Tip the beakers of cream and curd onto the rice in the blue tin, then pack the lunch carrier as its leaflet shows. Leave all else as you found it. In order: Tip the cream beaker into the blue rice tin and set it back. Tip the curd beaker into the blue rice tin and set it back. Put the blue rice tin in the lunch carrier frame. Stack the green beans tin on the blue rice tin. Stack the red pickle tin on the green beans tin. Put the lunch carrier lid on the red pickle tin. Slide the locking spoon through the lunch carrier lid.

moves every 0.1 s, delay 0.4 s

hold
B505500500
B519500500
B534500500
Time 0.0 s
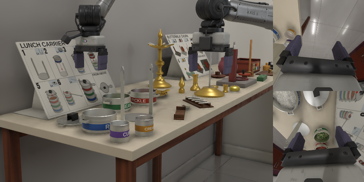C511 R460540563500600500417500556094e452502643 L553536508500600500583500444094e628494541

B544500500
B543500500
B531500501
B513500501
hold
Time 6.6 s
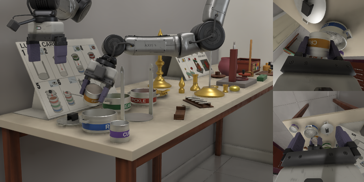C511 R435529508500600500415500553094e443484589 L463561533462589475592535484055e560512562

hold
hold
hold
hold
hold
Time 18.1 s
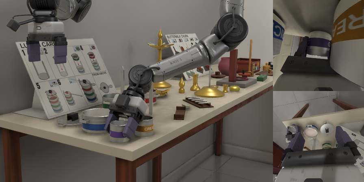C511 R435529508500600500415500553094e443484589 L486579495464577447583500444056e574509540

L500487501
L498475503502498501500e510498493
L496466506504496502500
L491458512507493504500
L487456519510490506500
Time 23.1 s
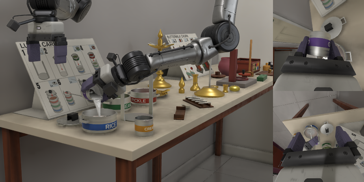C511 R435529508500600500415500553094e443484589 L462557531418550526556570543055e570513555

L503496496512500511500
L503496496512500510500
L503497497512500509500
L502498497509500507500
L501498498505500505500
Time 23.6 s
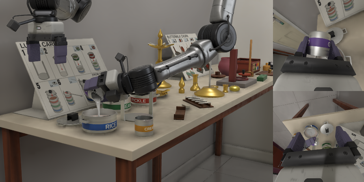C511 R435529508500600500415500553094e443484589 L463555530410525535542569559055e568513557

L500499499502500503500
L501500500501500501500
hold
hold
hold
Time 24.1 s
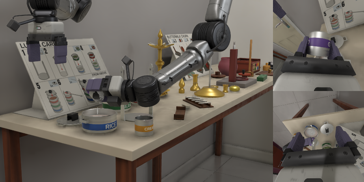C511 R435529508500600500415500553094e443484589 L465553528407505537532563571055e563512556

hold
hold
hold
hold
hold
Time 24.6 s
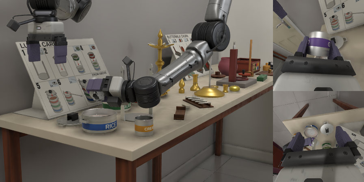C511 R435529508500600500415500553094e443484589 L465553528407504538532563571055e563512556

hold
hold
hold
hold
hold
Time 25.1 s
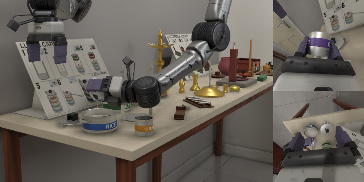C511 R435529508500600500415500553094e443484589 L465553528407504538532563571055e563512556

hold
hold
hold
hold
hold
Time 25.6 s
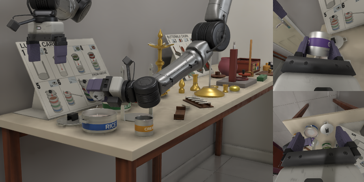C511 R435529508500600500415500553094e443484589 L465553528407504538532563571055e563512556

L499501501498500498500
L498501502496500496500
L498502503492500493500
L497503503489500491500
L497504503487500489500
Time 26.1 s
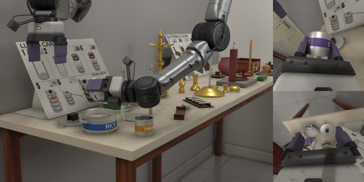C511 R435529508500600500415500553094e443484589 L465553528407504538532563571055e563512556

L496504504486500488500
L497504504485500487500
L497504504485500487500
L497505503485500487500
L497505503486500488500
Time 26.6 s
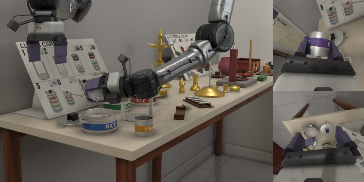C511 R435529508500600500415500553094e443484589 L463555529409522536541568561055e567513557

L497505503485500488500
L498505503485500487500
L498505502485500487500
L498505501485500487500
L498505501485500487500
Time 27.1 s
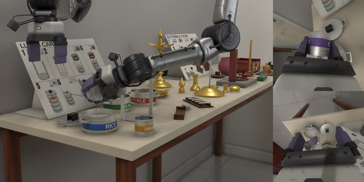C511 R435529508500600500415500553094e443484589 L462557531418551526557570543055e571513555

L499504502486500487500
L499502501486500488500
L500501500485500488500
L500500500485500487500e489498503
L500500500485500487500
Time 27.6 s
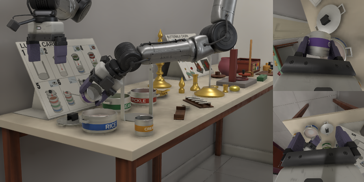C511 R435529508500600500415500553094e443484589 L461560532432573509573564524055e568513556

L500500499485500487500
L501500499485500488500
L504498495485501488500
L508496488486504490500
L516495475487508492500
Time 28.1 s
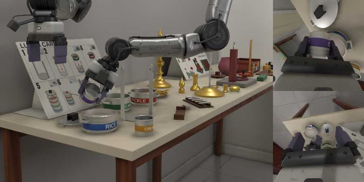C511 R435529508500600500415500553094e443484589 L461560533450586488586551509055e562512558

L525496464487512494500e523499471
L529498458487514495500e529497466
L529499457487514495500e529495468
L527500458488513494500e527494471
L526502460488513494500e525493472
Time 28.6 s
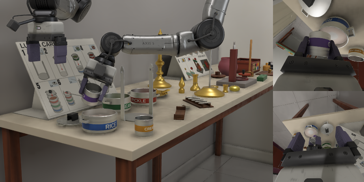C511 R435529508500600500415500553094e443484589 L464559528466588467594534492055e560511556

L524509464487513494500
L520519470487513494500
L515530478488512493500
L510536485490510494500
L505534492493507496500
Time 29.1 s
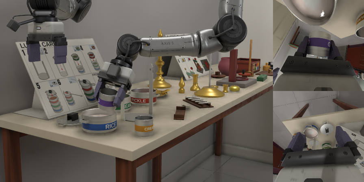C511 R435529508500600500415500553094e443484589 L479559506465583456591519463055e574509540

L502527497
L501518500
L500512500500500500521
L500506500
hold
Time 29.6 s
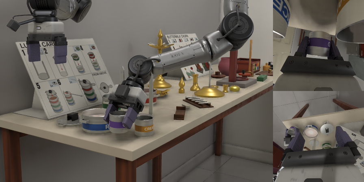C511 R435529508500600500415500553094e443484589 L486573495464577447583501444055e576507537

hold
hold
hold
hold
hold
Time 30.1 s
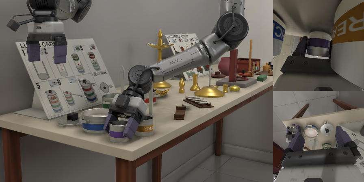C511 R435529508500600500415500553094e443484589 L486579495464577447583500444066e574508539

hold
L501493502
L503484505500500500460e513499494
L506470508500501499460
L507463511499504498460
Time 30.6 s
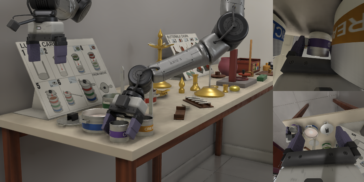C511 R435529508500600500415500553094e443484589 L486579495464577447583500444076e574508539

L504471510498509495500
L501487508498514492460
L498496504497516490467
L498499503497517490500
L498500504497517490500
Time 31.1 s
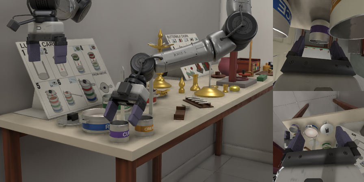C511 R435529508500600500415500553094e443484589 L488568498463577447581499442072e581507536

L498500504497517490500
L497500504497517490500e495489484
L497499503498516491500
L498499503498516490500
L499500504497517490500
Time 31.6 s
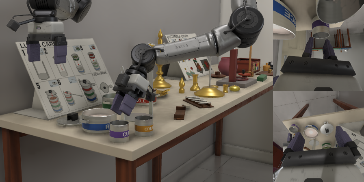C511 R435529508500600500415500553094e443484589 L488565501463580454561484422030e583504529

L499500504497517490500
L498500503498516491500
L498500503498516491500
L498500503497517490500
L499500503497517490500
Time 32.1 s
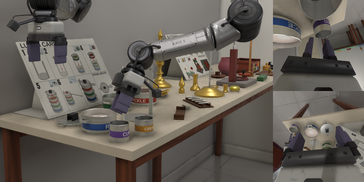C511 R435529508500600500415500553094e443484589 L486564503464585461531471409030e580498522

L498500503497516490500
L498500503497516490500
L498500504497517490500
L499499504498517491500
L499499503498516491500
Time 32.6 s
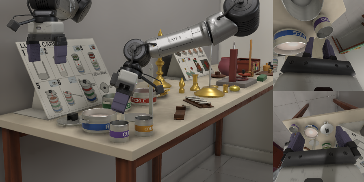C511 R435529508500600500415500553094e443484589 L486564505469589467497464407030e576494517

L498500503497516491500e488489492
L497500504497517491500
L498499504498518491500
L499500504499518492500
L498500503500518494500
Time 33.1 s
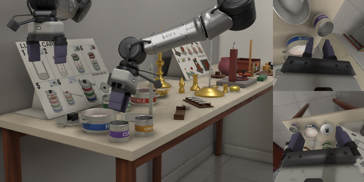C511 R435529508500600500415500553094e443484589 L485564506475592471464463414030e572490513

L498500504500518495500
L498499504500518495500
L497499504501519495500
L497499504501519495500
L498499503501519495500
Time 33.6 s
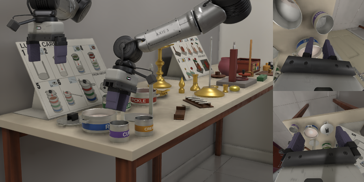C511 R435529508500600500415500553094e443484589 L484564508479595475434468432030e566485510

L499500504501519496500
L498500503501519496500
L499500504500518495500
L498499504500518495500
L498499504501519496500
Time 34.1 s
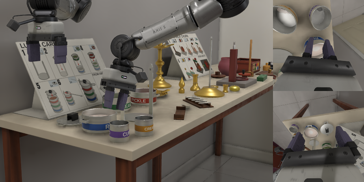C511 R435529508500600500415500553094e443484589 L483564510481597483412475459030e563481507

L498500503501519496500
L499500503501519495500
L499500504501519495500
L498499503501519495500e489492499
L498499503501519496500
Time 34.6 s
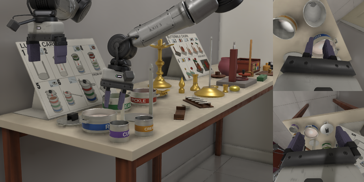C511 R435529508500600500415500553094e443484589 L482564512484598490402483490030e559477506

L498499503501518496500
L500500504500518495500
L499499503500519495500
L498499503501519496500
L499500503501518496500
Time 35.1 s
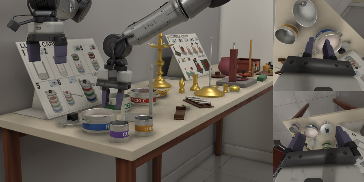C511 R435529508500600500415500553094e443484589 L481563514490599497404491527030e553474506

L499500503501516496500
L498499503500512497500
L499499501500508498500
hold
hold
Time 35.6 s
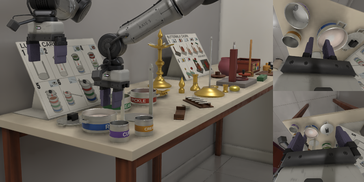C511 R435529508500600500415500553094e443484589 L480563515497600499416498555030e550472507

hold
L500507501
L500514501
L501521502
L501524501500500500476
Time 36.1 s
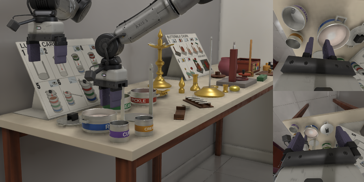C511 R435529508500600500415500553094e443484589 L480563516500600500424500565030e548472507

L501521500
L500513501e494505508
L500505500
hold
L500500500
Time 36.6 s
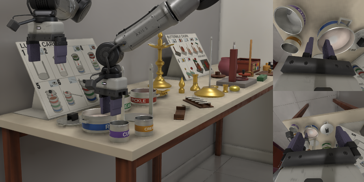C511 R435529508500600500415500553094e443484589 L480571517500600500424500565030e546476512

hold
L500500500500500500497
hold
hold
L500494500500500500504
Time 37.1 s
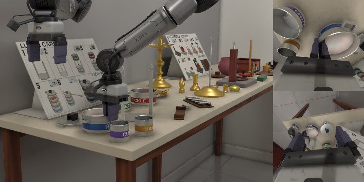C511 R435529508500600500415500553094e443484589 L480574517500600500424500565006e545478514

L500485500
L499471500
L500458500500502500500
L502449502501503500500
L503445504501504501500
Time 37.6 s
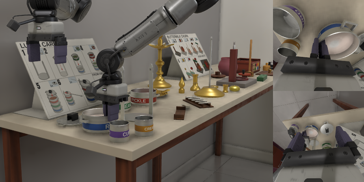C511 R435529508500600500415500553094e443484589 L481574517500600500424500565006e545477513

L503444504501504501500e510466477
L504443505501505500500e508464479
L506444507500505500500e509466482
L510447512500505500500e511469484
L518458522501505500500
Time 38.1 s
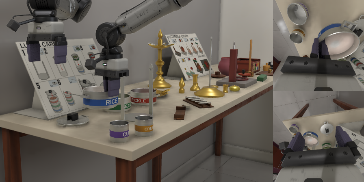C511 R435529508500600500415500553094e443484589 L481553518500600500427500568006e550465502

L525471531501505500500
L532486539501505500500
L535495542501505500500
L535500542501505500500
L531502538500504500500
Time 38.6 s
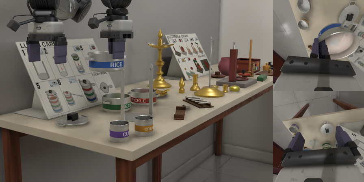C511 R435529508500600500415500553094e443484589 L486526523500600499433500574006e556449493

L524503529500503499500
L516503520501502500500
L509503511501501500500
L505502505501501500500
hold
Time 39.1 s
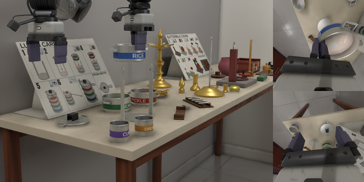C511 R435529508500600500415500553094e443484589 L503523544500600499440500580006e561450492

hold
L500499500
hold
hold
hold
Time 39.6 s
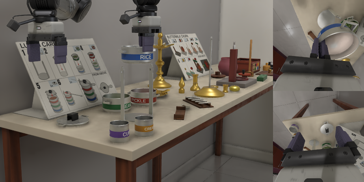C511 R435529508500600500415500553094e443484589 L508524550500600500442500581006e561453493

hold
hold
hold
L500506500501499501500
L500513500
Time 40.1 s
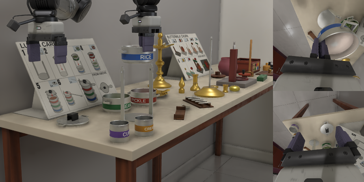C511 R435529508500600500415500553094e443484589 L508524550500600500442500581006e561453493

L501521500500498500500
L500523500
L500521500
L500516500501500501500
L500515501
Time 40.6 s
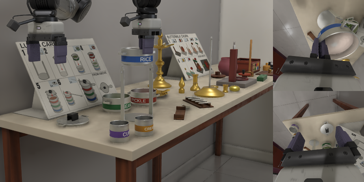C511 R435529508500600500415500553094e443484589 L508527550500600500441500581006e561455493

L500517500
L500524500
L500533500
L500539501
L500541501
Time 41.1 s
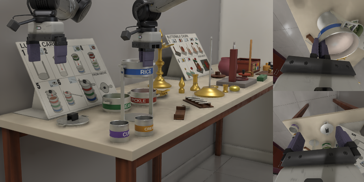C511 R435529508500600500415500553094e443484589 L508538550500600500440500580006e562461496

L500541500
L500540500
L500534500
L500526500
L499517499
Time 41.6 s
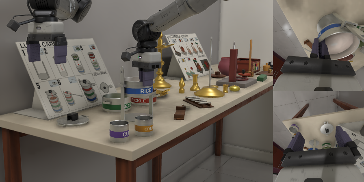C511 R435529508500600500415500553094e443484589 L508555550500600500440500580006e561471501

L500511500500500500520
L500505500
hold
hold
L500500500
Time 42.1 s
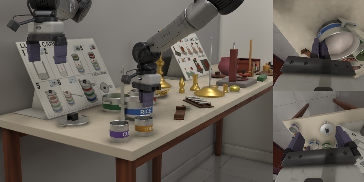C511 R435529508500600500415500553094e443484589 L508572550500600500440500580006e560479507

hold
hold
hold
hold
L500493500e498494496
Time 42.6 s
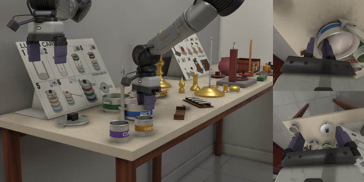C511 R435529508500600500415500553094e443484589 L508573550500600500440500580026e560480508

L500483500500500500504
L500468499
L500456499
L500448499
L500445500
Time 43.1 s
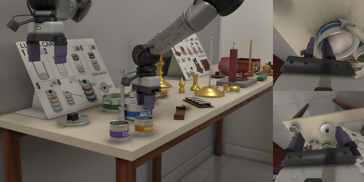C511 R435529508500600500415500553094e443484589 L508572550500600500440500580026e560479507

L500444500
L498446503500499500500
L491459517500496500500
L484476534500493499500
L478490547500491499500
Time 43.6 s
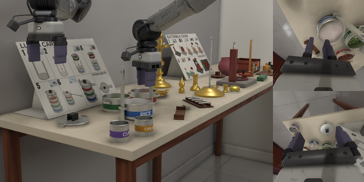C511 R435529508500600500415500553094e443484589 L508550550500600500440500580030e561467499

L477500549500490500500
L481518542500489500500
L485536533500489500500
L488547527501489500500
L489549524501489501500
